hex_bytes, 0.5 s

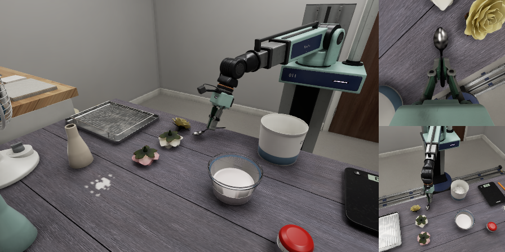R 83 402 722, -32 91 -27, -41 13 90, 6. Camera 442, 0 49 87, 100 1 0

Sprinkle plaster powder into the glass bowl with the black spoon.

7C45123D572466B9A8FFF
